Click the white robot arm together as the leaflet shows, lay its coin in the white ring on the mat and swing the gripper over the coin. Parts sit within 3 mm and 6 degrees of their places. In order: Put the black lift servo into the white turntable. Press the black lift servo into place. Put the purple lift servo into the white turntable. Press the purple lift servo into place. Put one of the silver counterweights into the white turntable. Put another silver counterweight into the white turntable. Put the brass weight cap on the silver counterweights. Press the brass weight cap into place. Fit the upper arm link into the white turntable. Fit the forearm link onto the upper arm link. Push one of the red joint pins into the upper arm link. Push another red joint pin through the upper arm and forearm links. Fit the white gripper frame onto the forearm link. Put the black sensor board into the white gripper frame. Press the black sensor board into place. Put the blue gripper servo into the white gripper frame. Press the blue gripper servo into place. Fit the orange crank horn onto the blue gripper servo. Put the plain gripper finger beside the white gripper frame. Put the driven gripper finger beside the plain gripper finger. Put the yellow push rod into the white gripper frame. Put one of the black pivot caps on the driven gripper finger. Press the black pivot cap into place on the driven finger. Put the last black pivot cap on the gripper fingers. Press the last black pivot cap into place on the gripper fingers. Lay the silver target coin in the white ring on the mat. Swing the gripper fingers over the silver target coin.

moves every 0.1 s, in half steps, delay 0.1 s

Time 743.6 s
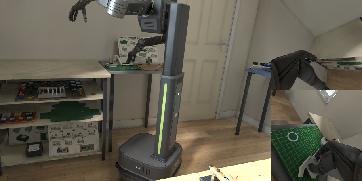C517 R496587771489598514417499445015t513520605i513558606m506537556r491535549l482534544e586521758 L416502609500600500587500450081t513510603i518411604m503410605r489410602l476412586e479482540

Rm500500504r500500502
Rm500500502r500500502l501499503
Rm500500502
Rr500500502
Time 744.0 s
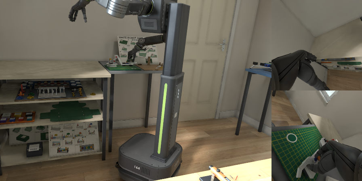C517 R496585771489598514417499445013t513521605i513557606m506536561r491534553l482533549e586520758 L416502609500600500587500450081t513510603i518411604m503410605r489410602l476412586e479482540

Rr500500502l500500501
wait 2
R510492503t500498500i500502500
R522486506498498500500
R545482512496496498500
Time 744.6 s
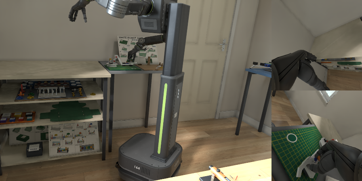C517 R497585771489598515417499445014t513521605i513558606m506536562r491534555l482533550e586520758 L416502609500600500587500450081t513510603i518411604m503410605r489410602l476412586e479482540

R569484517492494495500
R598486521489492493500
R622490528487488491500
R646494532483486488500
